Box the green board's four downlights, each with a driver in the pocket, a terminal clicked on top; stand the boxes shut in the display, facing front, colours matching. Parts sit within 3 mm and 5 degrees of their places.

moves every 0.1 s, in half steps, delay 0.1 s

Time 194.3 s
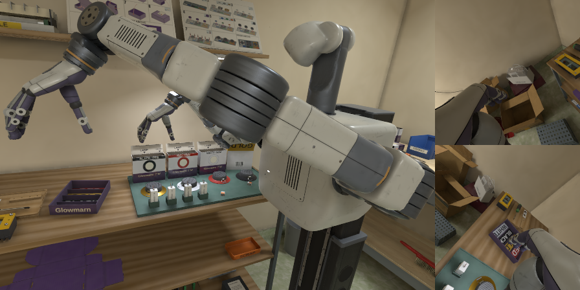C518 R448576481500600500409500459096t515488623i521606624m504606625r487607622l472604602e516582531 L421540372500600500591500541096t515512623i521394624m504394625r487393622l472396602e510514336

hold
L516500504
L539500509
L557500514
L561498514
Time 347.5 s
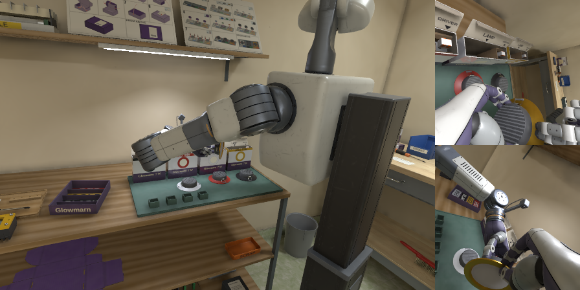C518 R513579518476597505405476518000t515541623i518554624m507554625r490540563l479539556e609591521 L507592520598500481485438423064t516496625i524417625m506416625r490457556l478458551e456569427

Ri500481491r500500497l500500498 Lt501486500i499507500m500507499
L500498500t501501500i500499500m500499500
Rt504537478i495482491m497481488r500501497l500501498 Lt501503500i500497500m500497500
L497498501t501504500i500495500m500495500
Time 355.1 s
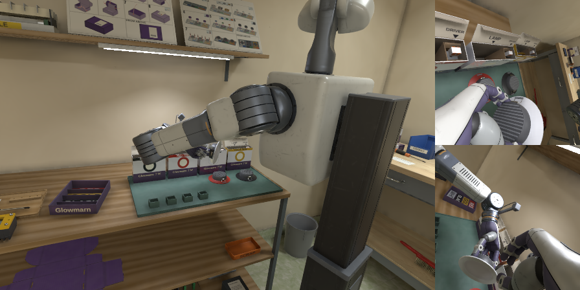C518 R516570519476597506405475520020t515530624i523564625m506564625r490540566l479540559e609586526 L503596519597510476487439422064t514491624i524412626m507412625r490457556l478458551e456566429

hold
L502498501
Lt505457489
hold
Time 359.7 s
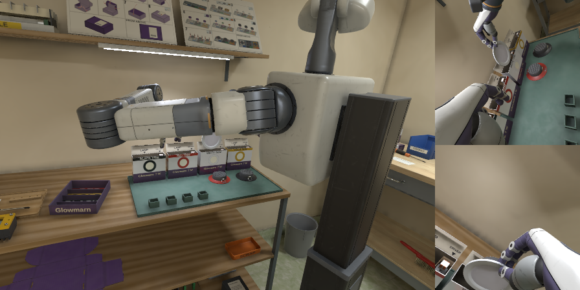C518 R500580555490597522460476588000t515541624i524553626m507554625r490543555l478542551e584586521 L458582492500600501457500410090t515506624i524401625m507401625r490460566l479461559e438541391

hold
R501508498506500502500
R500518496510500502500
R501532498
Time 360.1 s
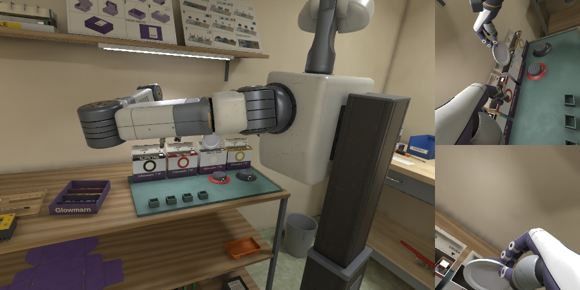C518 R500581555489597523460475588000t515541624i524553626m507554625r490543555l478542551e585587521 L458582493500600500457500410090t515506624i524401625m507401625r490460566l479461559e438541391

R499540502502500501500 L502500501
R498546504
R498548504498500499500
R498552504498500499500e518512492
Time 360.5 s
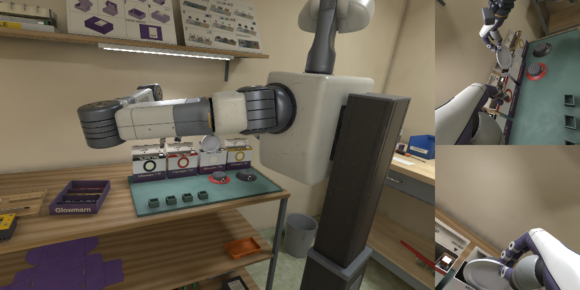C518 R500588555489596526460472587000t515541624i524553626m507554625r490543555l478542551e588590519 L458582493500600500457500410090t515506624i524401625m507401625r490460566l479461559e438541391

R498560504496500498500
R498564506
R498564506498500499500
R498550504
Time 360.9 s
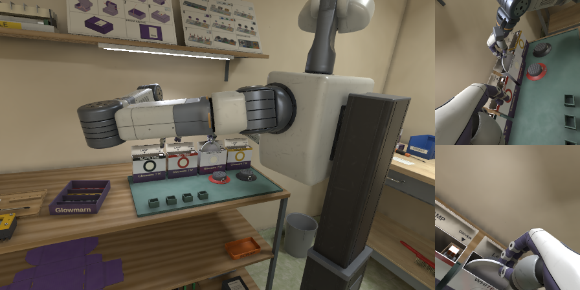C518 R500599556490597524460474588000t515541624i524553626m507554625r490543555l478542551e591593516 L458582493500600500457500410090t515506624i524401625m507401625r490460566l479461559e438541391

R500532500498500499500
R500514500
hold
hold
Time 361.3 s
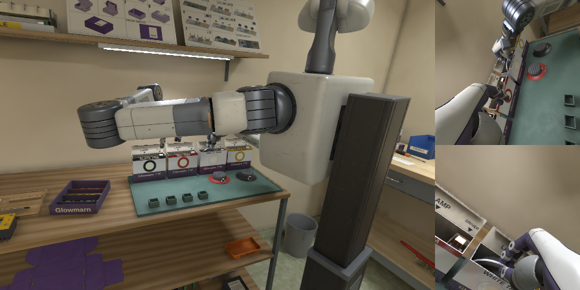C518 R500607557490597523460475588000t515541624i524553626m507554625r490543555l478542551e593594515 L458582493500600500457500410090t515506624i524401625m507401625r490460566l479461559e438541391

hold
R500498500t503520492i497488496m499489495
R500496500t500499500i500499500m500499500
Rt500498500i500502500m500502500
R501494498t500497499i500504499m500504499
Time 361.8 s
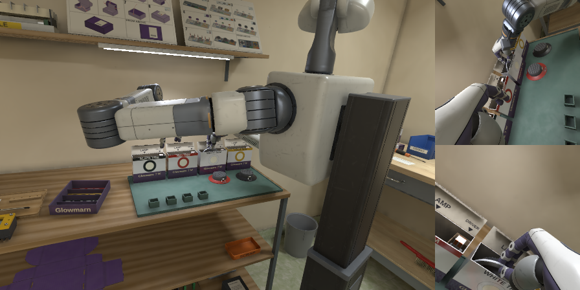C518 R500607557490597523460475588000t516539624i524554626m507554626r490543555l478542551e593594515 L458582493500600500457500410090t515506624i524401625m507401625r490460566l479461559e438541391

R505474493500498500500t500492500i501512500m500510500r500499502l500499501
R510458485498492499500t500491500i500510500m499509500r501496504l501498505
R526480474491472494500t500494500i499506500r500499505l500499504
R540522465487454490500r500499503l501498504e574496519
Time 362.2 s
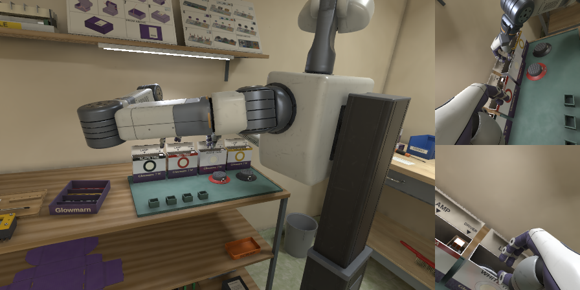C518 R501602555490597522458475587016t515532624i525563626m507563625r490542557l478540552e593594515 L458582493500600500457500410090t515506624i524401625m507401625r490460566l479461559e438541391

R546550467484442487500r500501504l501499504
R542556470484440487500r500500504l501500504
R537560472484440485500
R533562472486442486500r500500502
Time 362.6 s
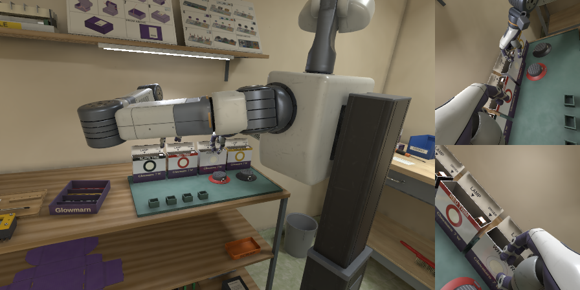C518 R508609549492599510429488569020t516530624i524564625m506565625r490541563l479539558e607592519 L458582493500600500457500410090t515506624i524401625m507401625r490460566l479461559e438541391

R527564476490454487500t499500501l500500501
R522558483493470491500r500499501
R513538490496484494500r500499501
hold
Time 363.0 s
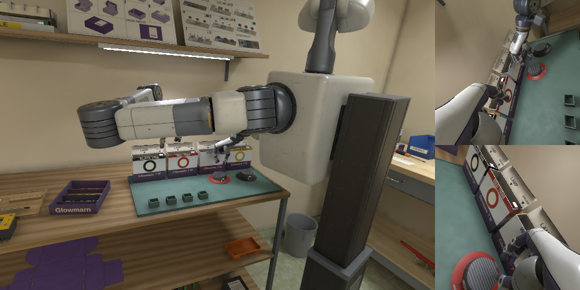C518 R514621543499600501410499544020t515529625i524564625m506565625r490541565l479539560e617590521 L458582493500600500457500410090t515506624i524401625m507401625r490460566l479461559e438541391

hold
hold
hold
Rt500494500i500505500m500505500
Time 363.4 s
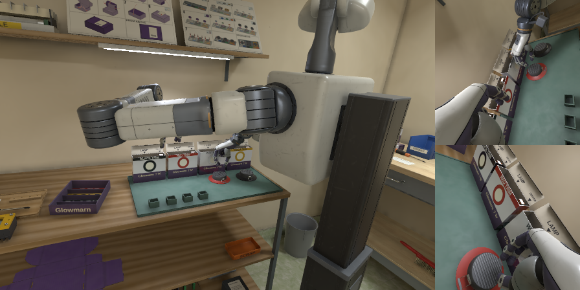C518 R515623543500600501409500542020t515530625i524564625m506565625r490540566l479539560e617590521 L458582493500600500457500410090t515506624i524401625m507401625r490460566l479461559e438541391

Rt500482500i500517500m500517500
Rt500472500i500528500m500528500
Rt500472499i500527500m500527500
hold
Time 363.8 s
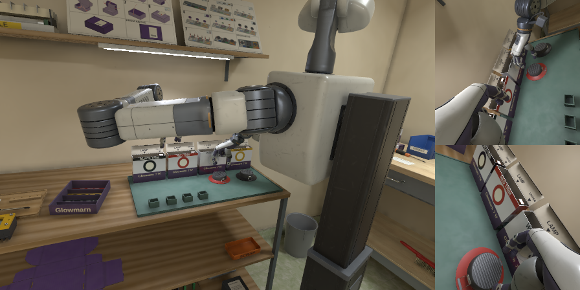C518 R515623543500600501409500542064t515508625i524587626m506587626r490540566l479539560e617590521 L458582493500600500457500410090t515506624i524401625m507401625r490460566l479461559e438541391

hold
hold
hold
R498506499
R493532491
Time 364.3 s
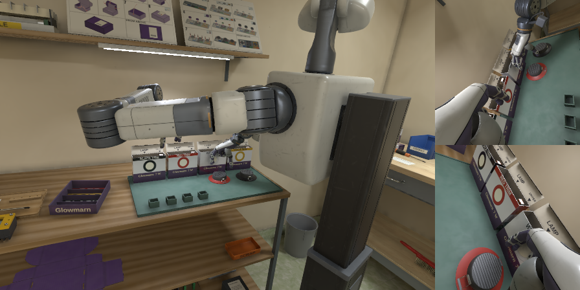C518 R515623543500600501409500542088t515495624i524598626m506598625r490540566l479539560e617590521 L458582493500600500457500410090t515506624i524401625m507401625r490460566l479461559e438541391

R489562480
R492574482
R495566491
R498542499
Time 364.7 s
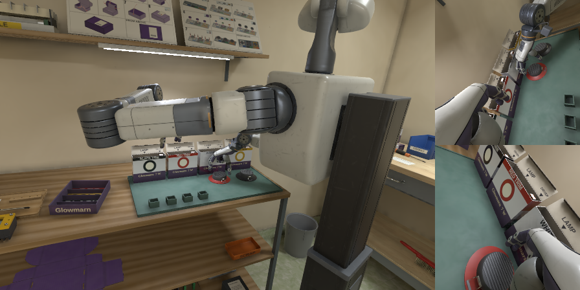C518 R513632540500600500409500542088t515495624i524598626m506598625r490540566l479539560e616593518 L458582493500600500457500410090t515506624i524401625m507401625r490460566l479461559e438541391

R500518500
hold
hold
hold
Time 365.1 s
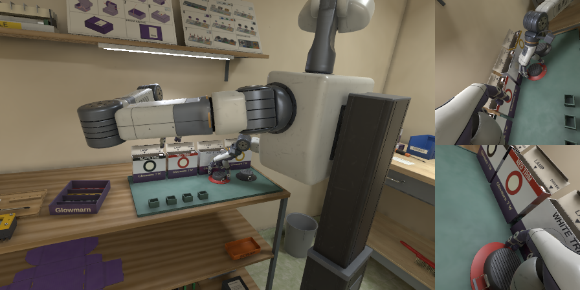C518 R513637540500600501409500542088t515495624i524598626m506598625r490540566l479539560e616594516 L458582493500600500457500410090t515506624i524401625m507401625r490460566l479461559e438541391

Rt500507501i500496500m500495500 Lt500487500i500513500m500512500
hold
Rt500506500i500496500m500495500 Lt500488500i500512500m500512500
Rt500503500i500497500m500495500 Lt500488500i500512500m500512500
Rt500503500i500496500m500495500 Lt500488500i500512500m500512500
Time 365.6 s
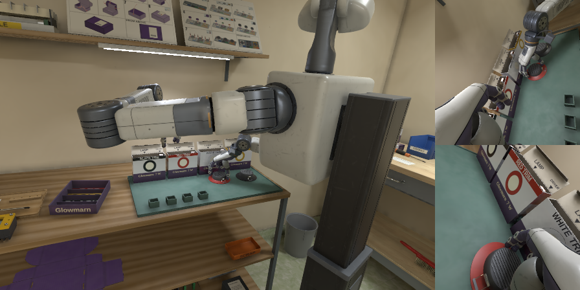C518 R513637540500600501409500542077t515501625i524594626m506593625r490540566l479539560e616594516 L458582493500600500457500410065t515493624i524414625m506413625r490460566l479461559e438541391

Rt500504500m500495500 Lt500489500i500512500m500512500
Ri500497500m500495500 Lt500490500i500512500m500512500
Rt500500499i500496500m500495500 Lt500491500i500507500m500511500
Rt500498500m501500500 Lt500491500i500505500m500506500
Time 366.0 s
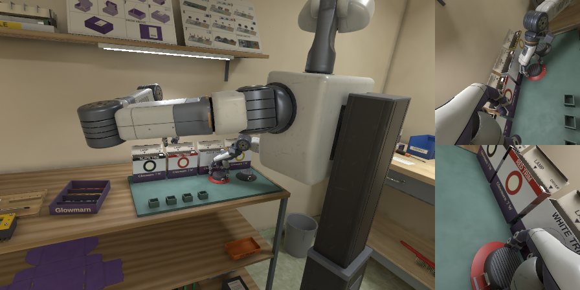C518 R513637540500600501409500542069t515504625i524589626m506588625r490540566l479539560e616594516 L458582493500600500457500410036t515480624i524429625m506428626r490460566l479461559e438541391

Ri500496500m500501500 Lt500497500i500503500m500504500
Ri500496500 Li500501500m500501500
Rt500502500i500501500m500499500 Lt501491498i499505499m500506498r500500499l500500499
Rt501519500i500494500m500491499r500500499l500500499 Lt500499500i500501500m500501500r500500501l501500500
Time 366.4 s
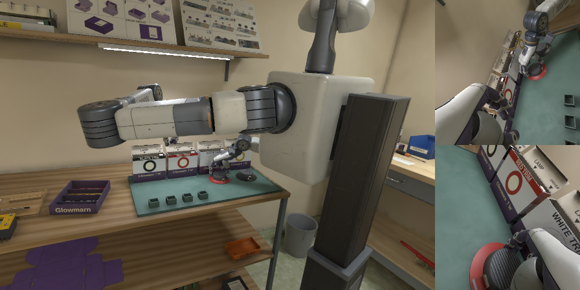C518 R513637540500600501409500542070t515501624i524586626m506588625r490540566l479539560e616594516 L458582493500600500457500410023t515473624i524435625m506435625r490460566l479461559e438541391

Rt502536496i499486499m500483497r500500497l501500497 Lt501490498i499505499m500505499r500500499l500500499
Rt503545491i498478497m499479495 Lt500502501i500499501m500498501r500500501l500500501
Ri498477497m499479495r500500497l501501497
R500486500t503544490i498475496m500477494r500500497l501500498 L507496503503500499500
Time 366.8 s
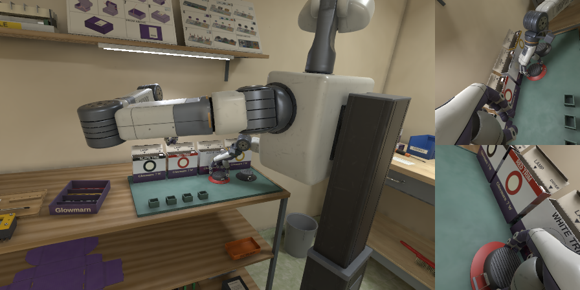C518 R513637540500600501409500542064t515506625i524586626m506586625r490540563l479539557e616594516 L458582493500600500457500410015t515467624i523437625m506438625r490460566l478461559e438541391

R500458500m500477495l500500498 L524488510i500499500
R499432497494496510500r500500497l500500498 L542480515505502498500t500501500m500499500
R495420491485488526500 L555472518508504497500
R493424484475482541500i498477497r500501497l500501498 L563468521511504494500
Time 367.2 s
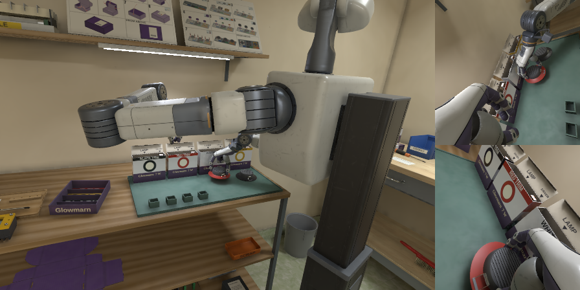C518 R513629540496600498409497540064t515506625i524585625m506585625r490540560l479540554e617593518 L463579495501600502456503410019t515470625i523436626m506436625r490460566l478461560e438541392

R487434478467480549500 L568464523516506492500
R483446474464478552500 L572466525517508490500
R480458470462478551500r499501499l500501498 L569472528516508492500e501502524
R479464472460478551500 L562480529515506491500
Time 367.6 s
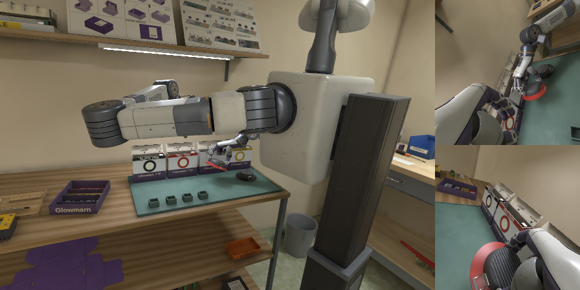C518 R509616534467591475408474530064t515506625i524585625m506585625r490541557l479541553e625591518 L477572499507599512453514413020t515470625i523436626m507436625r490460566l478461560e438541395

R479466472457478547500 L553488530514504493500
R476464473455478547500r500501499 L544496531511504494500
R475466471453478546500 L533506531
R474468468452478543500 L521512523503502497500
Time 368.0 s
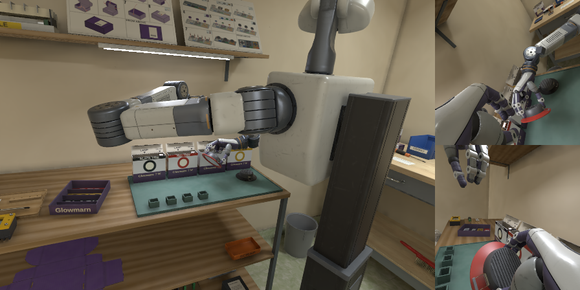C518 R504608528447566446416454527064t515506625i524585625m506585625r490542556l478542551e624594515 L487570506512597520451523416020t515470625i523436626m507436625r490460566l478461560e439543401

R472468467450478542500
R469466464449478540500
R468464461450478538500
R467462459455480531500
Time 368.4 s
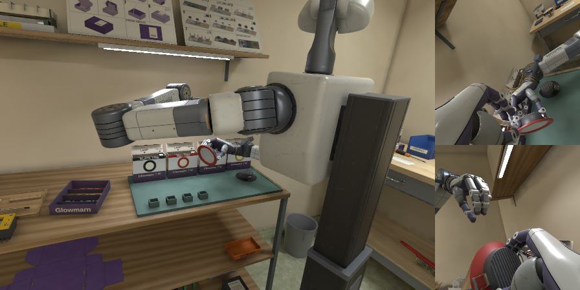C518 R498601521443528423426441533064t515506625i524585625m506585625r490542556l478542551e610602505 L489572508513597521451524416020t515470625i523436626m507436625r490460566l478461560e439544404

R465460458462484525500 L500500500
R472466467474488515500
hold
hold
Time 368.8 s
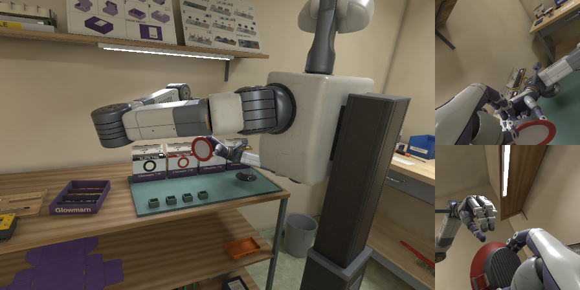C518 R492593513449501414432438540064t515506625i524585625m506585625r490542556l478542551e597605498 L489572508513597521451524416020t515470625i523436626m507436625r490460566l478461560e439544404

R502500501
hold
L500502500t500494500i500506500m500505500
L502518501499498502500
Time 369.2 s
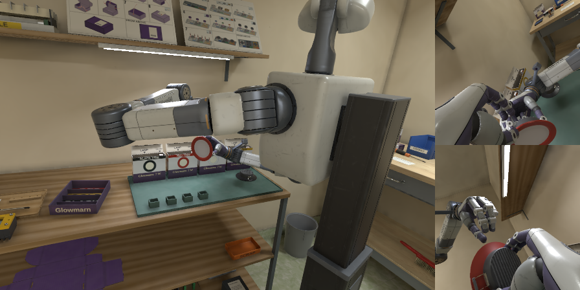C518 R492593513449500414432439540064t515506625i524585625m506585625r490542556l478542551e597605498 L489572508513597521451524416020t515470625i523436626m507436625r490460566l478461560e439544404

L503534503497498503500i500507500m500505500
L503536503t500495500i500507500m500506500
L501528503499500502500t500495500i500507500m500505500
L500514500t500495500i500506499m500506500
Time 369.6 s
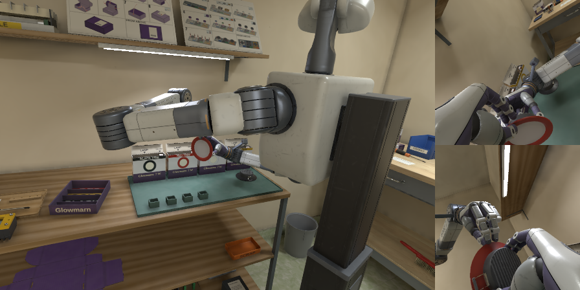C518 R492593513449500414432439540064t515506625i524585625m506585625r490542556l478542551e597605498 L490577508511597519451522415004t515463625i524445626m507443626r490460566l478461560e440546404

Lt500499500i500503499
R500498500499500502500 Lt502484494i498509496m499507496r500500498l501500499
R500498500 L500502500t504469485i496516493m499512492r500500497l501500497
Lt506460476i494521489m498517488r500500497
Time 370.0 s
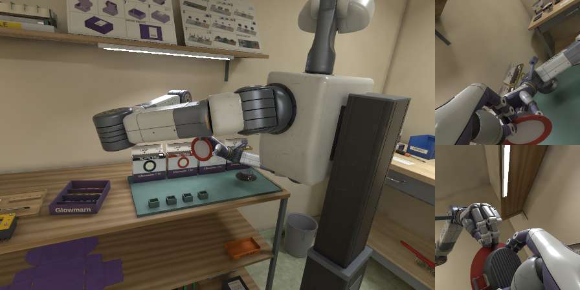C518 R492593513449500414432438540064t514506625i524585625m506585625r490542556l478542551e597605498 L490578508511597520451523416000t515461625i524447626m506447625r490460565l479461559e440547404

L500502500m498517489r500500497l501500497
Lt505461477i491522489m497518489r500500497
Lr500500497l500500498
Rt506544490r500501500 Lr500500497l500500498
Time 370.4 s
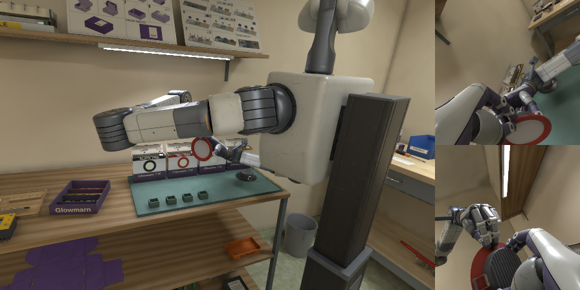C518 R492593513449500414432438540064t513506625i524585625m506585625r490542556l478542551e597605498 L490578508511597520451523416000t515460624i525448626m506447625r490460561l479461555e440547404

Rt503523498i499488499m500489498
R500498500t500501500i500500501m500499500r500499500 Lr500499497l500499498
R500496500t500498500i500502500m500502500r500499500
Rt500497500i500504500m500504500
R508498512t501492499i500511499m500511500r500499502l500499501 L494500498499498502500i493523488r499499499l500499498
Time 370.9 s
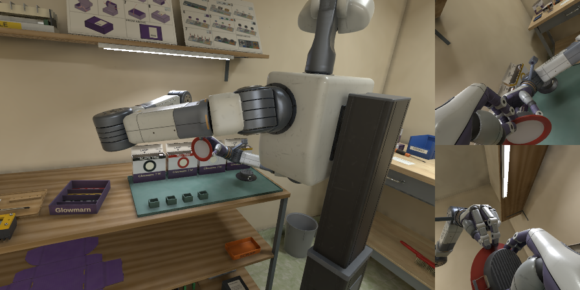C518 R492592513449500414432438540069t513502624i524586626m506587625r490542556l478542551e597605498 L490579508511597520451523416000t515460624i525448626m506447625r490459558l479460553e440547404

R521500534501502498500t502486499i500515500m500518500r500497503l501497503 L483498495500494500500
R540504555512506492500t501490500m500512500r500499506l501498505 L471496497500486500500
R561512563526514483500t501496500 L465498507500480500500i494523488r500499499
R572518562541522473500r500500503l500500502e600482541 L464498520500472500500
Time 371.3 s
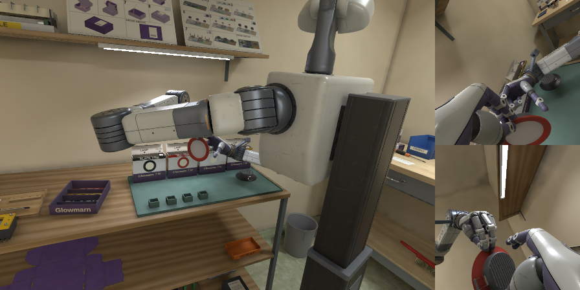C518 R497593520447506415431439539096t514490624i524602625m506603625r490540561l479539555e599604501 L486579508510597520456522413000t514460624i523448626m506447625r490459557l478459551e440547402

R576524552545524469500r500500502l500500502e615476536 L462496534502464501500
R573524543544524466500t500501500r500500502 L464496541502460501500
R567528536543524463500r500500502 L465498544502458501500
R562528534542524461500r500500502l500500502 L466498542500456500500
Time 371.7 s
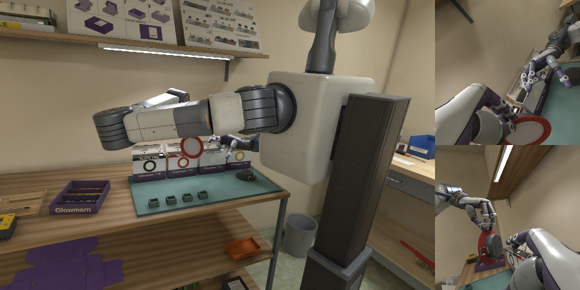C518 R511599531440541431424444533096t515491624i524602626m506603625r490540564l478539557e620600508 L478578515505597522478523405000t514460624i524448626m506447625r490458556l478459551e440546404

R560526533540524460500r500500502 L467498543502456501500
R560524533538524459500 L469498544502458501500e509504541
R560526533536526459500 L469500544502456501500e511502543
R558526532534524458500 L469500544502458501500e514504546
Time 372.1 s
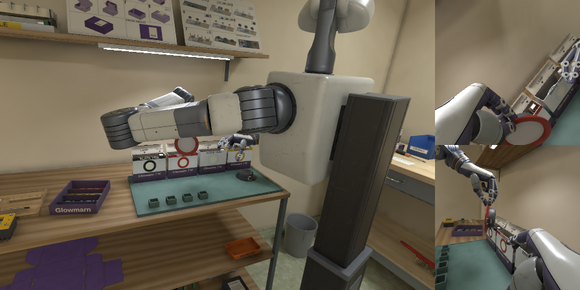C518 R524605538446572456416458533096t515491624i524602626m506603625r490540566l478539559e639590513 L472578523498597523506523403000t514460624i524448626m506447625r490458556l478459551e442548411

R558528532531524454500 L470504546502458501500
R557528536530524452500 L472506547502464501500
R558530539528524451500 L476506544500470500500
R561534542528526451500 L480506539500478500500
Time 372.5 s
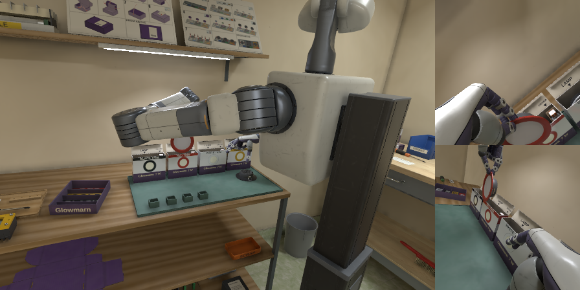C518 R536611545467592480411477540096t515491624i524602626m506603625r490540566l478539559e651577519 L466579532492597523531524408000t514460624i524448626m506447625r490458556l478459551e445549421

R564538543526526452500 L484508534502484501500
R557540536519520458500 L489506526502490501500
R543544528513514468500 L493504512t507462477i493524487m499517490r500499499
R526536517508508481500
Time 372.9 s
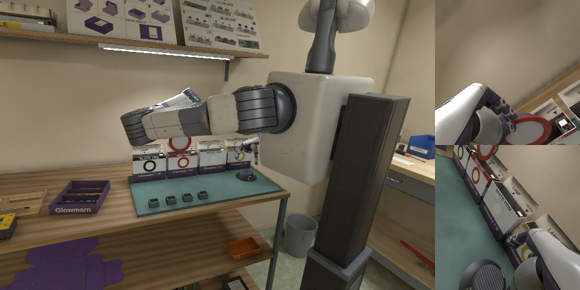C518 R548619553494600498414496552096t515491624i524602626m506603625r490540566l478539559e652574520 L463580538490597522541524412000t514460624i524448626m506447625r490458556l478459551e448550428

R510520506
hold
hold
hold
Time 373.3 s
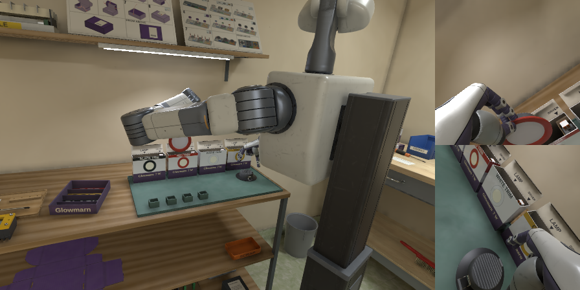C518 R551623555500600500416500554096t515491624i524602626m506603625r490540566l478539559e652575520 L463580538490597522541525412000t515460624i524448626m507447625r490457556l478459551e448550428

R493532491501500498500t500507501i500497500m500495500 L500508500504492500500
R486562481 L501518498509484499500
R488578482t500506500i500497499m500495500 L501532498
R495568491t500504500i500497500m500495500 L499540502503494499500
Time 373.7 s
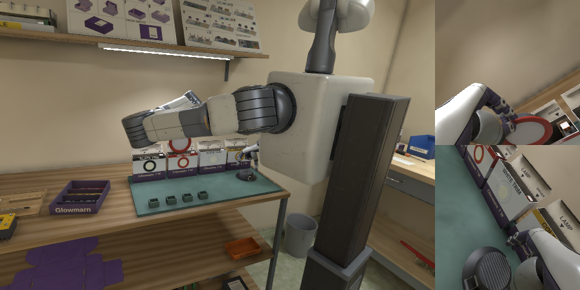C518 R549630553500600500416500554086t515498625i524599626m506598625r490540566l478539559e650578518 L463582538489596525546527416000t515460624i524448626m507447625r490457556l478459551e449552428

R501542498t500504500i500496500m500495500 L498544504
Rt500505500i500495500m500495500 L500548504e506516500
R500502500i500496500m501495500 L500554504498500499500
Rt500504500i500496500m501495500 L498562504
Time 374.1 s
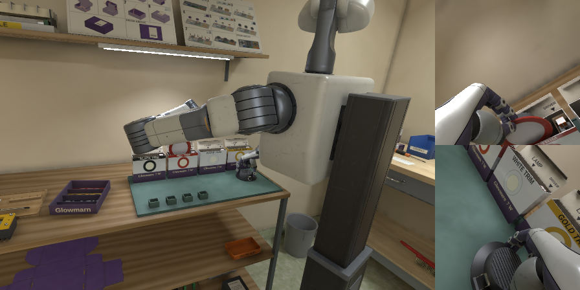C518 R549637552500600500416500554075t515503625i524593625m506592625r490540566l478539559e649582516 L462591539489596525547527416000t515460624i524448626m507447625r490457556l478459551e450557427

Rt500504500i500495500m500495500 L497566503496500498500
Rt500504500m500495500 L497566503
Rt500499500i500496500m499500500 L498550504
Ri500495500 L501532503t508462478i493524487
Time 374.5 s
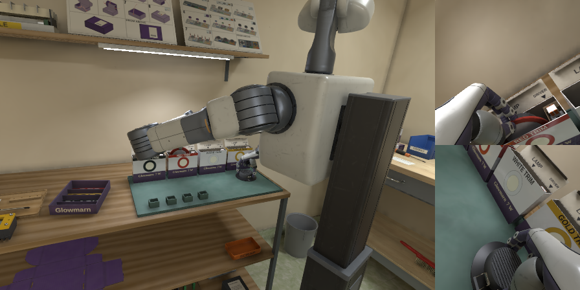C518 R549637552500600500416500554069t515505624i524589625m506588625r490540566l478539559e649582516 L462604539489597523548525416000t515460624i524448626m507447625r490457556l478459551e453562428

Rt500508500i500497500m500496500 L500512500500500500500
Rt501526498i499490500m500488499r500501498l501501498 L500504500
Rt503542493i499483499m500481497r500500497
Rt504545490i498479498m500479495r500500497l501501497
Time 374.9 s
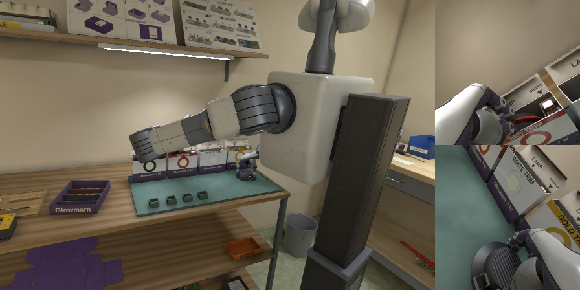C518 R549637552500600500416500554066t515506624i524587625m506587625r490541565l479540558e649582516 L462607540489597523548525416000t515460624i524448626m507447625r490457556l478459551e454564428

Rt504545490i498477498m500477495r500500497
Ri498476497r500500497l500500498 Lt504479491i497513494m499509495
Rt503544489r500500497l500500498 Lt501500500i500501500m500501500
Rr500500497l500500498 Lt500502500i500498500m500498500
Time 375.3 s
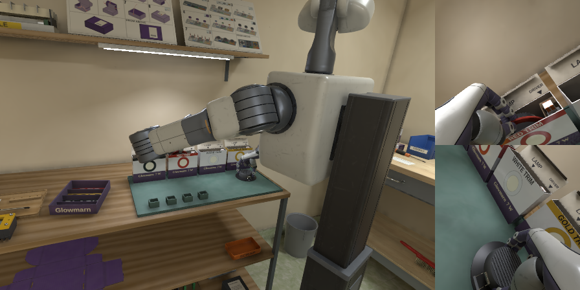C518 R549637552500600500416500554064t515508625i524587625m506587625r490540561l479540555e649582516 L462607540489597523548525416000t515460624i525448626m507446625r490457556l478459551e454564428

Lt500503500i499496500m500496500
Rr500501497l500501498 Lt500509499i499488499m500490499r500501502l500501501
Lt500509500i499488499m500491500r500503503l500502505
Lt500506500i500492499r500502506l500501504
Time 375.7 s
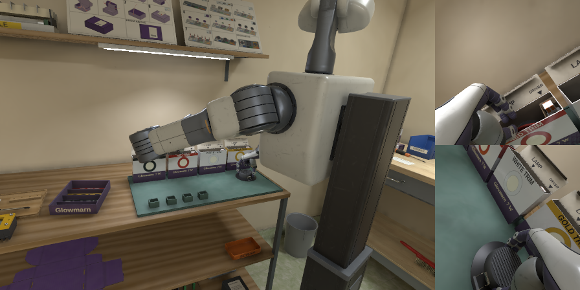C518 R549637552500600500416500554064t515508625i524587625m506587625r490541558l479541553e649582516 L462606540489597523547525416012t515467624i524440625m507439625r490458557l478459551e454564428

Rr499501499l500501499 Li500498500r500501504
R500486500 L502488496l501500502
R500460500 L503466493500502500500t500502500r500500502e487480495
R493428495495496511500r500501499l500500499 L513444484500512500500r500500502l500500502e476468484
